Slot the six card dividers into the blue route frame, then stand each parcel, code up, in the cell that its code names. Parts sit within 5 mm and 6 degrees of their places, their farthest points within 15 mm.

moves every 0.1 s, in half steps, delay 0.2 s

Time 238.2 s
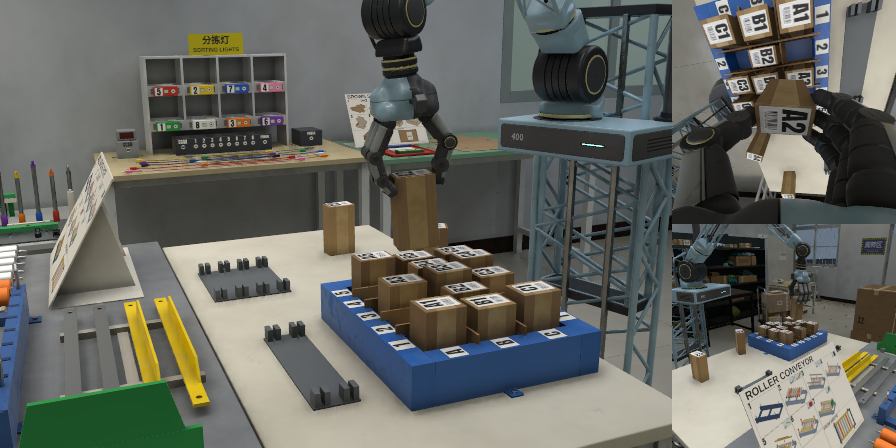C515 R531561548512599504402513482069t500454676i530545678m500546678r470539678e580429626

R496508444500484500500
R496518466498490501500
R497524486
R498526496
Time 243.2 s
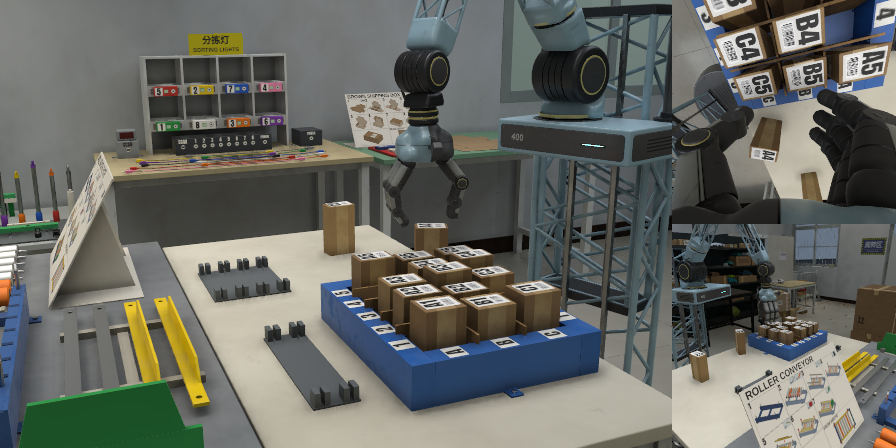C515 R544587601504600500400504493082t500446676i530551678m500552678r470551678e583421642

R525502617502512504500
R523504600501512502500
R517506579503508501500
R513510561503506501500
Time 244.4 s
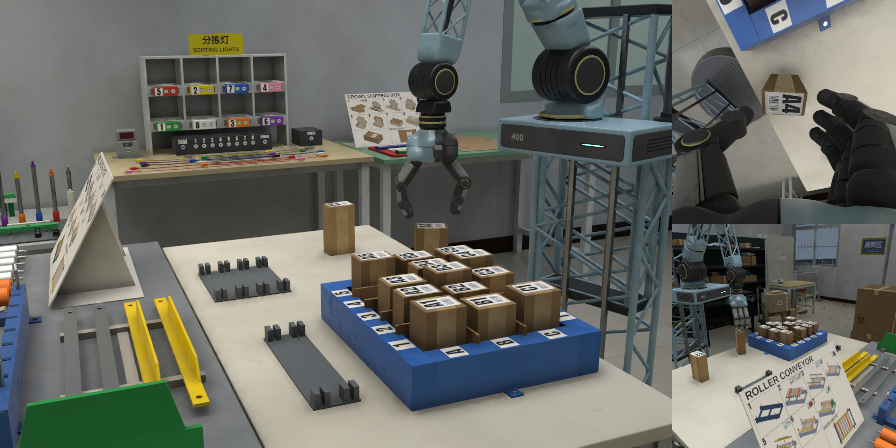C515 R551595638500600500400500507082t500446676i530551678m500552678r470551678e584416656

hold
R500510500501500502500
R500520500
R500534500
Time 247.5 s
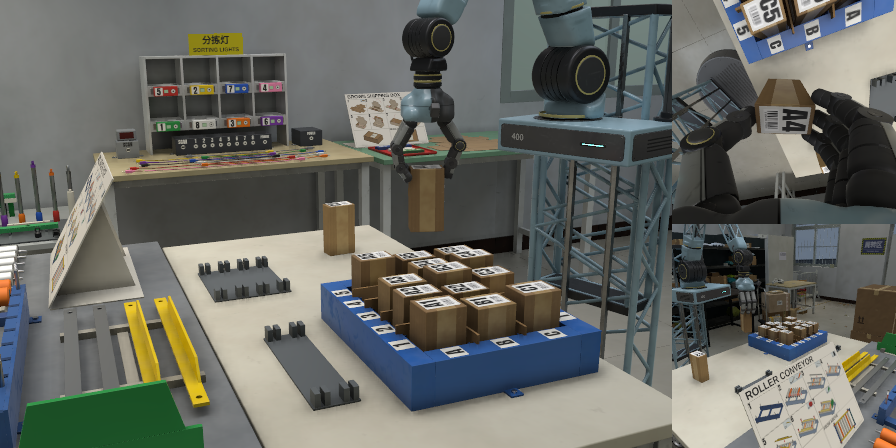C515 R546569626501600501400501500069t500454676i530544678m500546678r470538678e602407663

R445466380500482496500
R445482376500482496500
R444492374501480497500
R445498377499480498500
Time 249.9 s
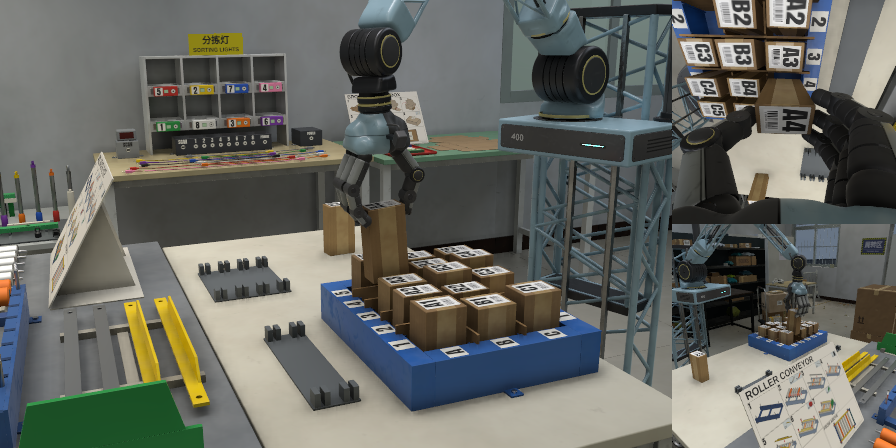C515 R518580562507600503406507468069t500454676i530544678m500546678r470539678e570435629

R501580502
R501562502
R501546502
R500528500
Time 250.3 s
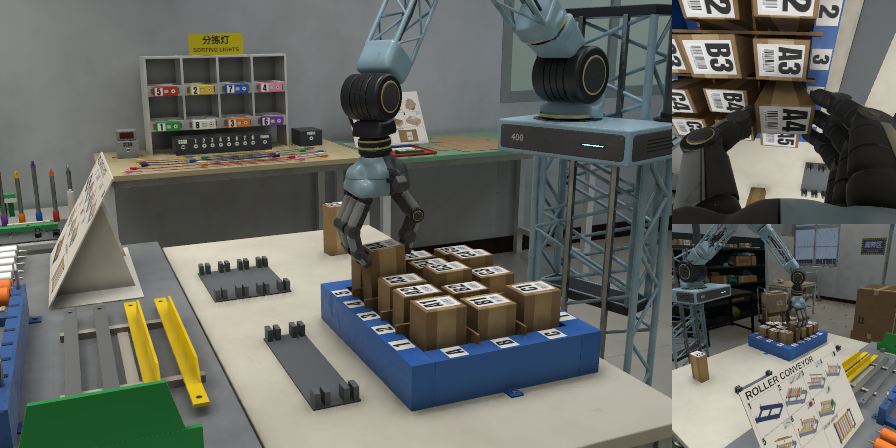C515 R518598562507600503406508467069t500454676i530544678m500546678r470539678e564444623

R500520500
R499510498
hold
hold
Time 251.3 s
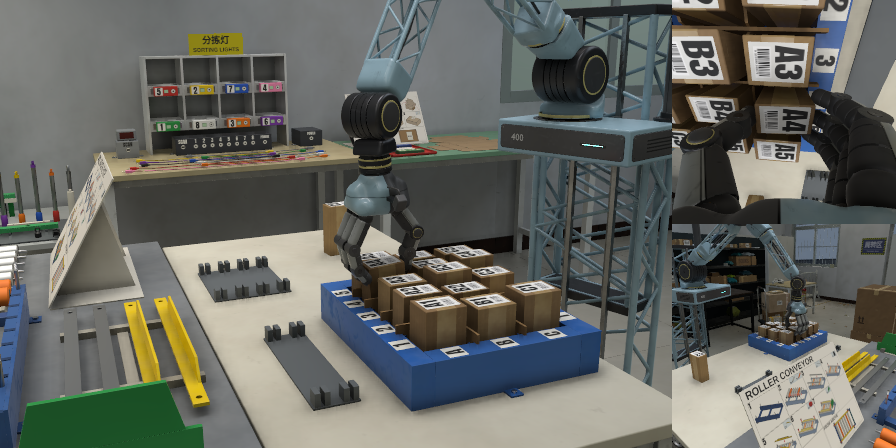C515 R518604562507600503406507468069t500454676i530544678m500546678r470539678e561449620

Rt500499500i500501500m500501500
Rt500497500i500503500m500503500r500504500
R500496500r500503500
R500484500i500502500m500501500
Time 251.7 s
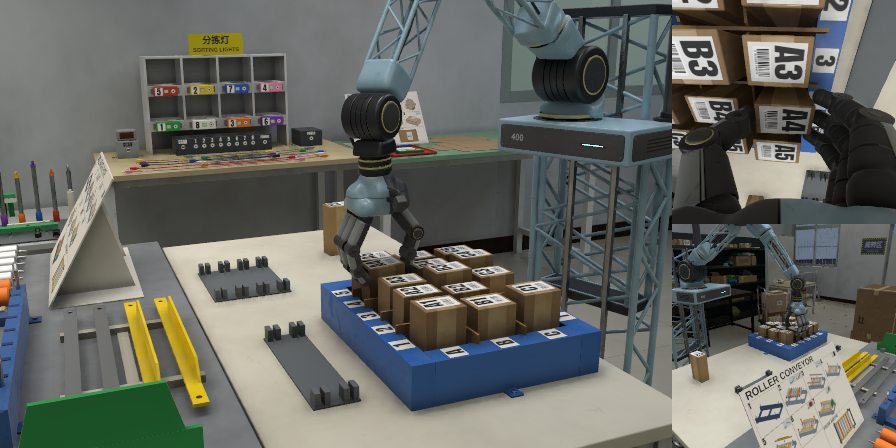C515 R518605562507600503406507468073t500451676i530546678m500548678r470540678e561449620

R500470500t500498500i500501500m500501500r500502500
R499448503t500495500i500504500m500503500r500508500
R499434507500504500500t500494500m500502500r500509501e517462530
R497436526500516500500t500497500
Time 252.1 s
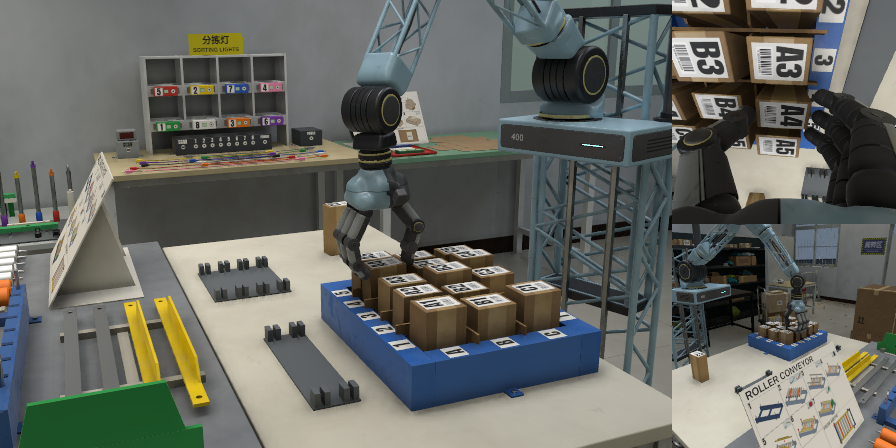C515 R518601562507600503406507468078t500449676i530548678m500550678r470543678e562447621

R492450551500532500500t500500499r500503500
R488470584500550500500t500501500
R487486612501566502500t500501500
R483496631501578502500
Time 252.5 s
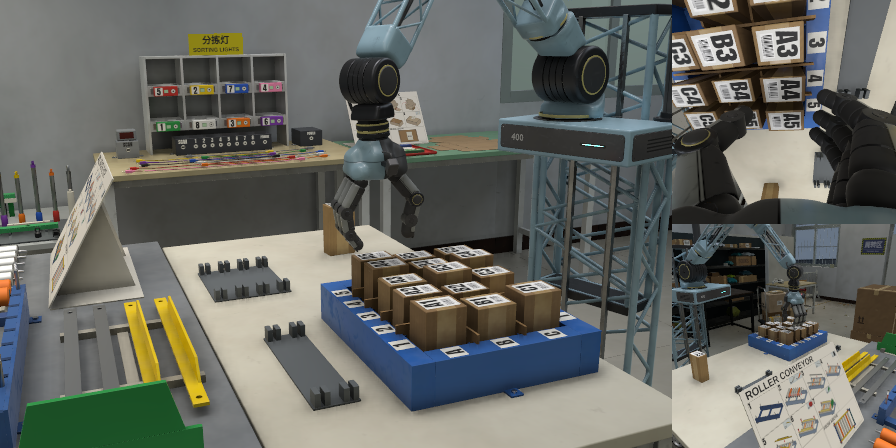C515 R517589570507600501402507483082t500446676i530551678m500551678r470551678e567438628

R483498636501584502500
R482498639501586502500
R481498641501586502500
R483500640501584502500
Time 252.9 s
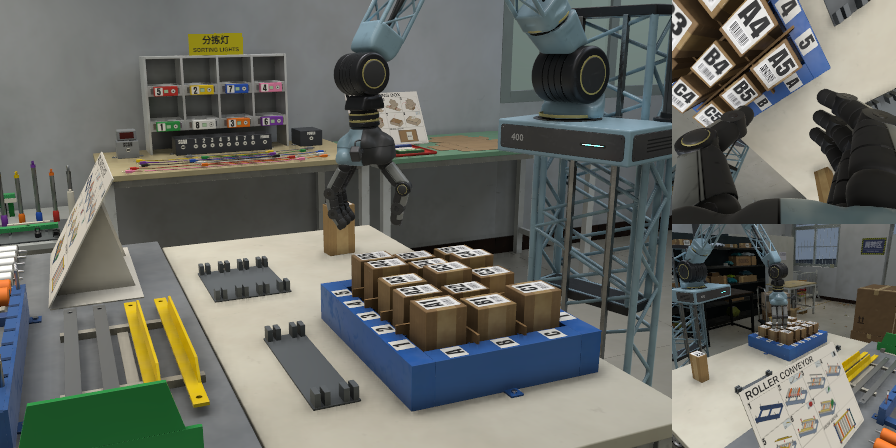C515 R514588596505600498408505538082t500446676i530551678m500551678r470551678e571430637

R483500640503584501500
R483500640503584501500
R482498639503586501500
R482498639504586500500
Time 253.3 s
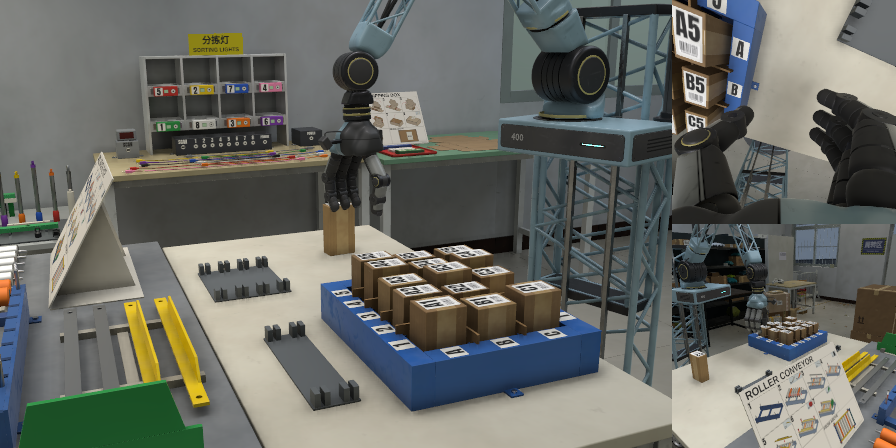C515 R511588622503600496440505580082t500446676i530551678m500551678r470551678e573425646

R482500639504584500500e492496529
R484500638504584500500e487500529
R483500640504584500500e484504526
R481500637504584500500
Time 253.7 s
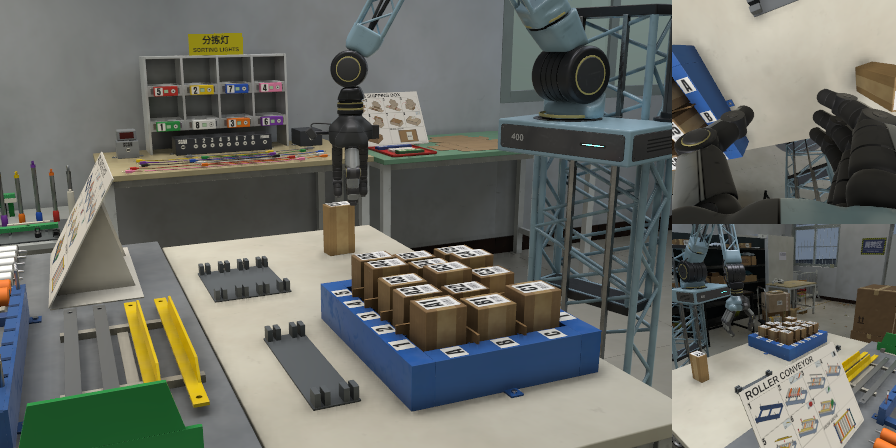C515 R507588650500600496498504600082t500446676i530551678m500551678r470551678e572423653

R483502631504582500500
R485502622504574498500
R486504610502566499500
R488506593502556499500
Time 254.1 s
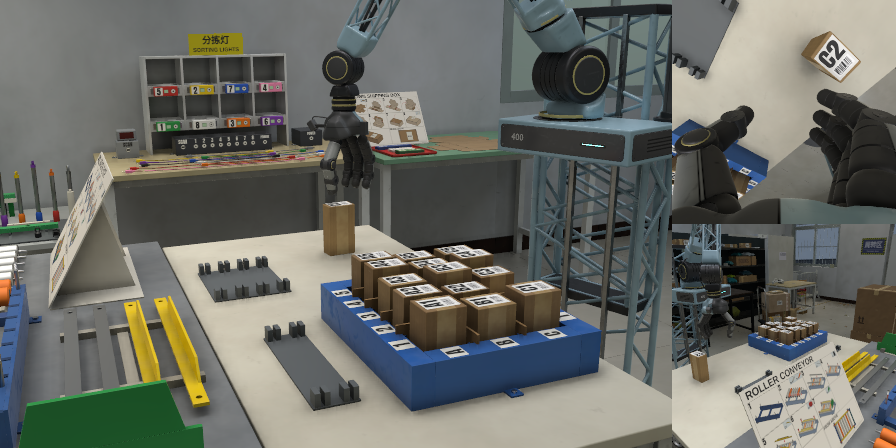C515 R503588682499600499561502579082t500446676i530551678m500551678r470551678e568425659

R489508577502546499500
R492508560503536501500
R495512543503528501500
R497520526502516499500
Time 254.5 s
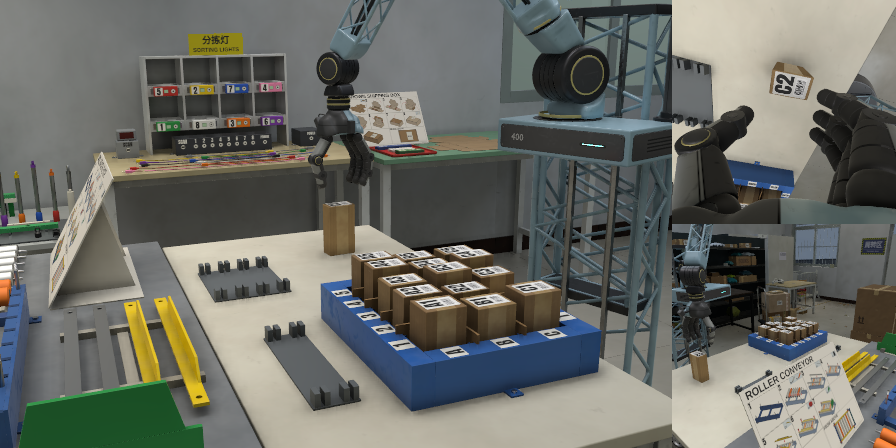C515 R500589700500600499586501550082t500446676i530551678m500551678r470551678e562429663

R499528512502506499500
R499530503
R500522500
R502512499
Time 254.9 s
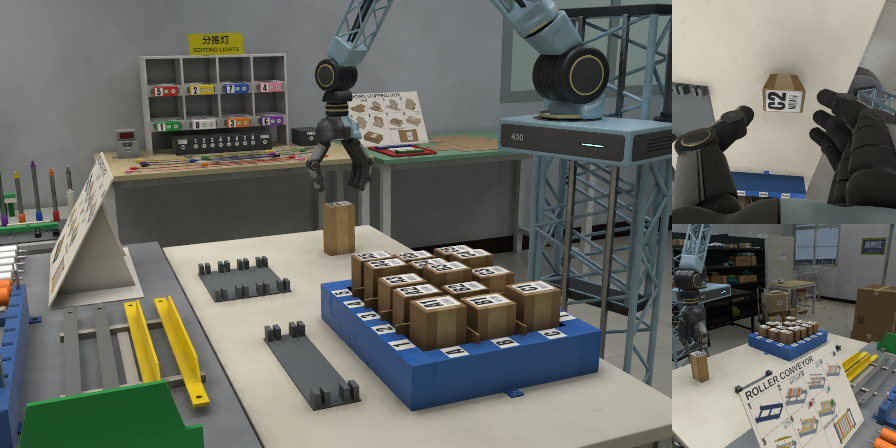C515 R499594705500600500591500541082t500446676i530551678m500551678r470551678e557433664

hold
hold
hold
hold
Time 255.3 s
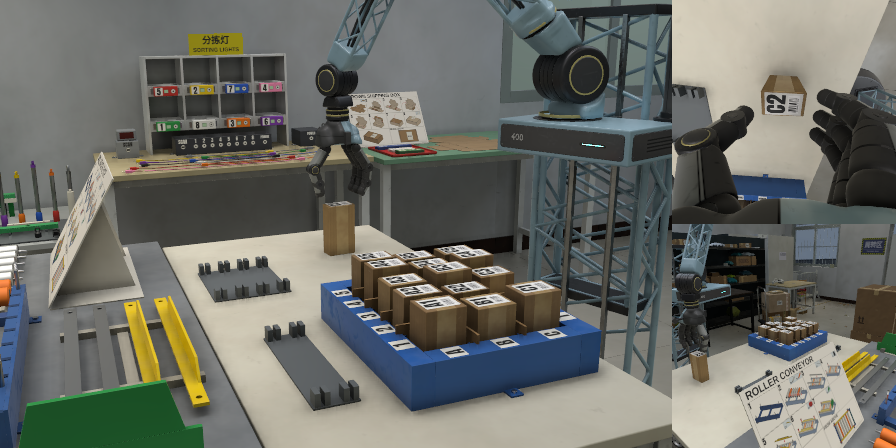C515 R500596705500600500591500541082t500446676i530551678m500551678r470551678e555434664

R499510498498502501500
R499520498
R500534500
R500540500
R502542499
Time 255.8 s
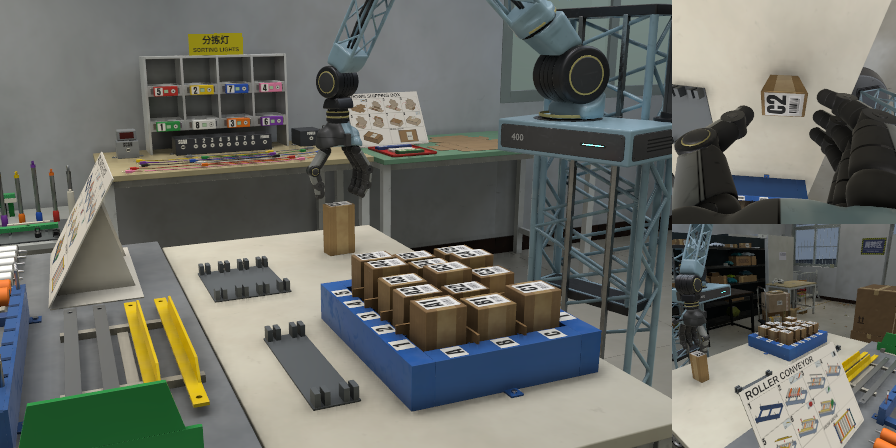C515 R500598705500600500591500541082t500446676i530551678m500551678r470551678e554435665

R500538500t500502500i500498500m500498500r500498500
R500530500t500505500i500495500m500495500r500495500
R500520500
Rt500505500i500495500m500495500r500495500
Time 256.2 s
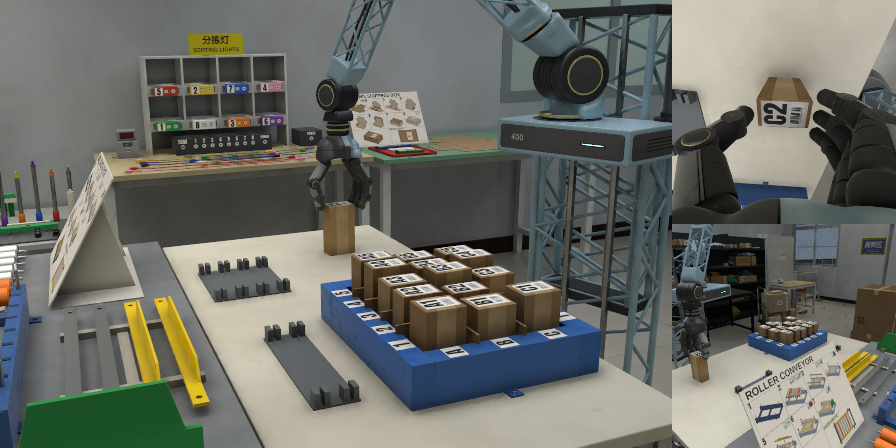C515 R499606705500600500591500541082t500446676i530551678m500551678r470551678e549440667

Rt500505500i500495500m500495500r500495500
Rt500505500i500495500m500499500
Rt500501500i500499500r500499500
Rt500505499i500499499m500497499r500499500
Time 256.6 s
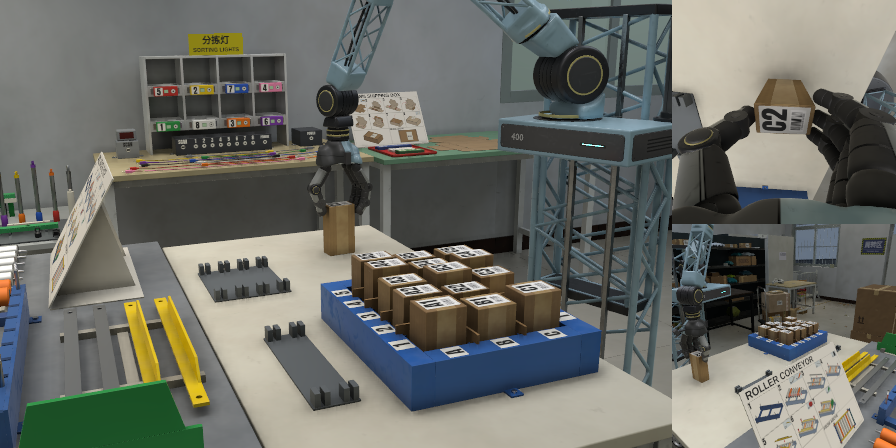C515 R499609705500600500591501541073t500451676i530546678m500547678r470546678e548441667

Rt500509499i500497499m500495499r500497500
Ri500496499m500494499
Rt500510498i500494499m500492499r500496499
Ri500493499r500496499
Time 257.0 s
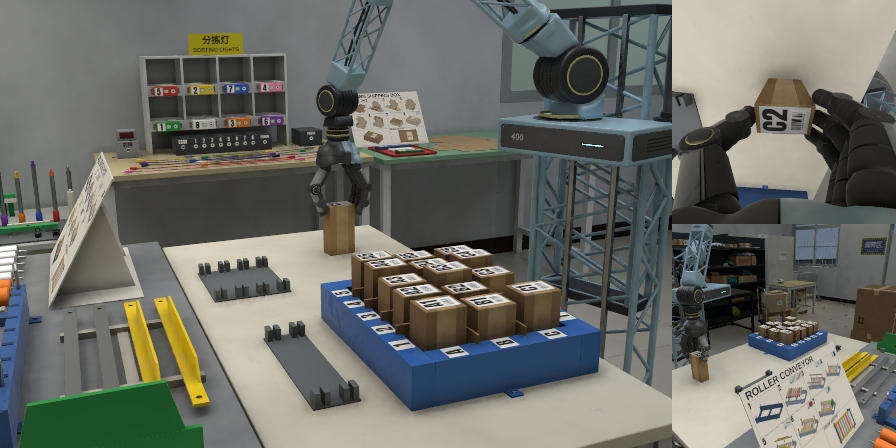C515 R499609705500600500591501541070t500453676i530545678m500546678r470542678e548441667

Rt500510499
Rm500491499
R500498500
R500486500
R501466497
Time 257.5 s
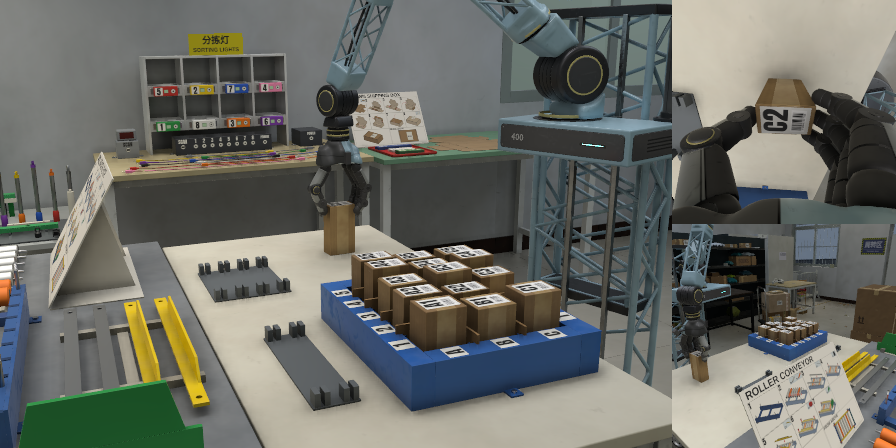C515 R499609705500600500591501541068t500455676i530544678m500546678r470538677e548441667

R503432496500498500500
R504402491499492498500t500508499e563442487
R508380485500482500500i500494500m500492499
R513370473500468500500
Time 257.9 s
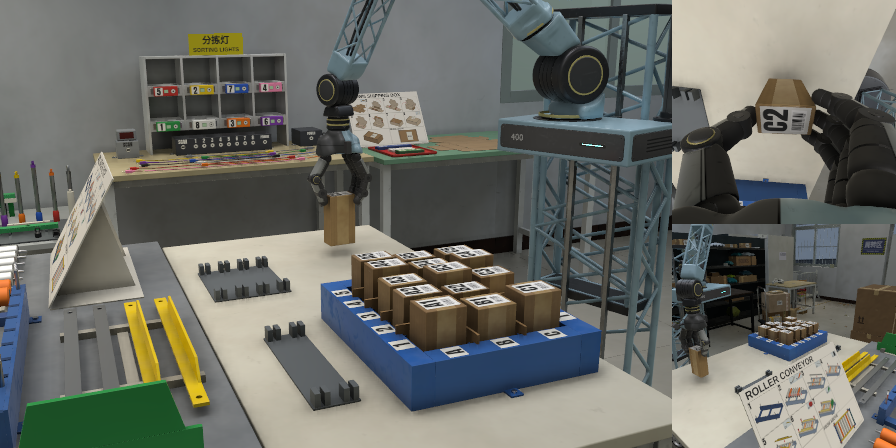C515 R500600704499600500591501542068t500455676i530544678m500546678r470538677e552437665

R523374453499448498500t500507499r500501500
R531386437499430498500
R537412426499416498500
R540438420497408499500
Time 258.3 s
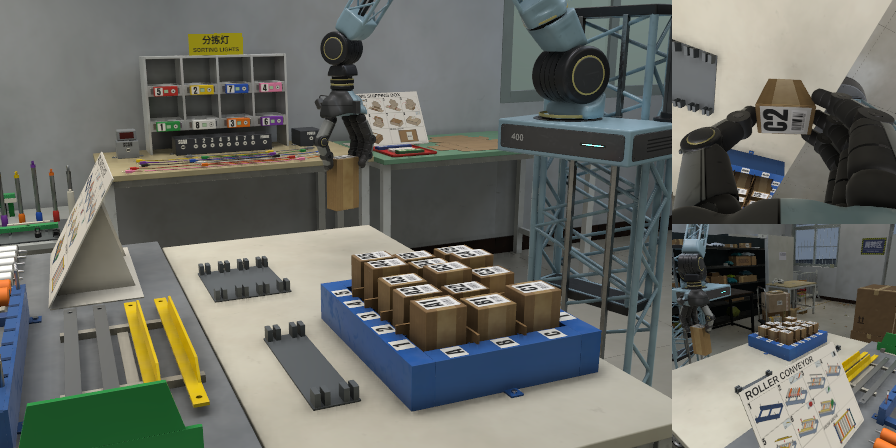C515 R503574697499600499576501565068t500455676i530544678m500546678r470538677e571422663

R540464415497404499500t500508499
R540480415499404498500
R540492415499404498500r500499500
R540496415497404499500
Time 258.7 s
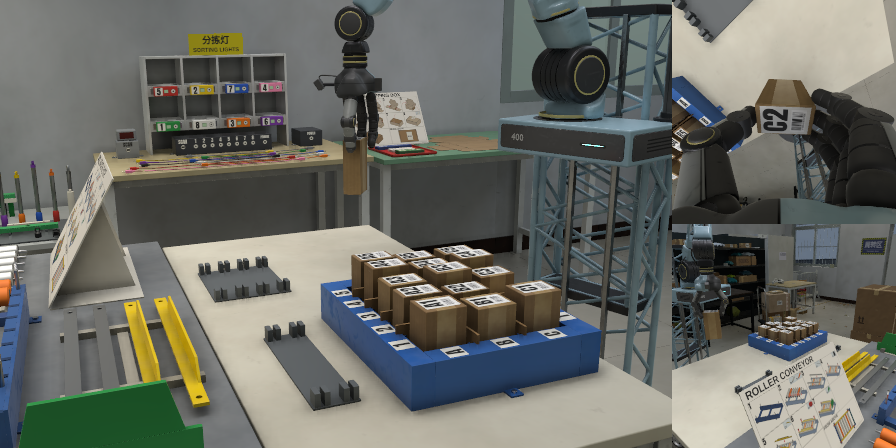C515 R511562681500600498520502598068t500454676i530544678m500546678r470539677e590411666

R541498417497404499500
R541498417497406499500
R540498415498406496500
R541496417498406496500
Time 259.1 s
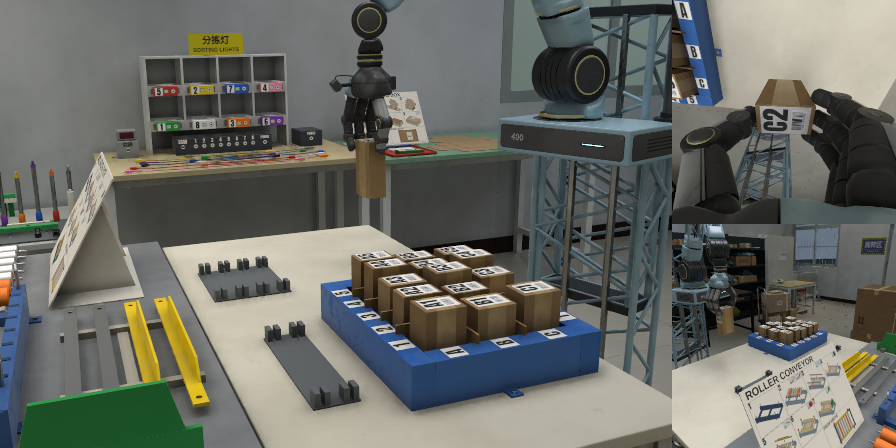C515 R519562666501600499460502592068t500454676i530544678m500546678r470538677e597408666

R541498417499406498500
R541498417497404499500
R540496415498404496500
R539496418498406496500
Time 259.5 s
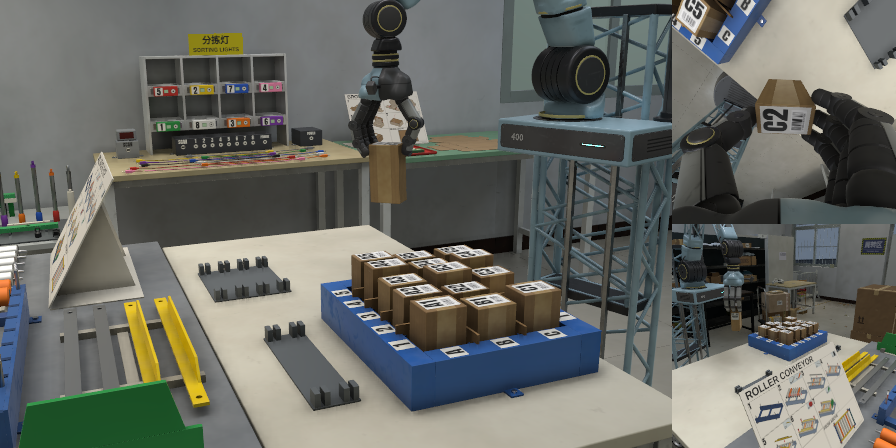C515 R529561646503600500408502539068t500454676i530544678m500546678r470538677e602407665

R541498417499406498500
R541498417499406498500
R540498415499406498500
R540498415499406498500
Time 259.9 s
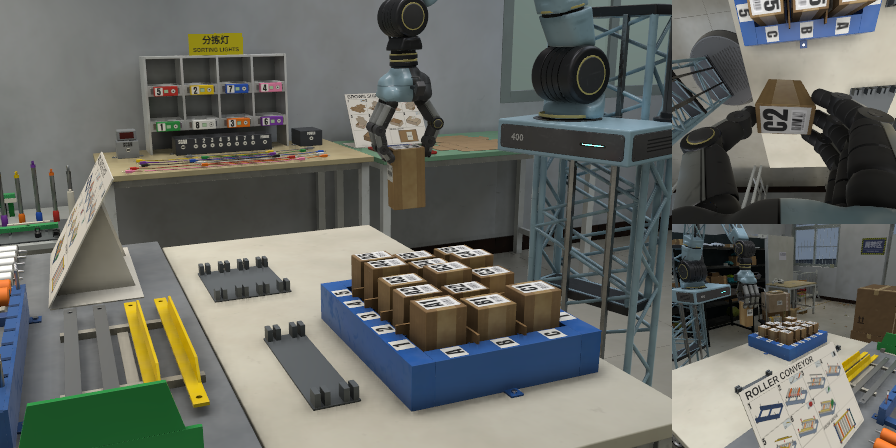C515 R537561629503600502404504471068t500454676i530544678m500546678r470538677e604406663

R541498417501404497500
R541496417501404497500
R541498417499406498500
R541498417499406498500
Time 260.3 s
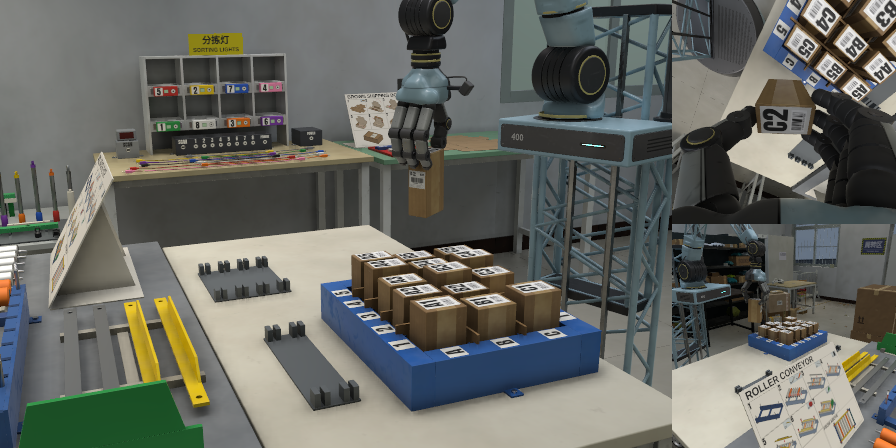C515 R546561611502600505445505417068t500454676i530544678m500546678r470538677e605407660

R543498416500406500500
R540496415500406500500
R541498417500406500500
R541498417500404500500e479510481
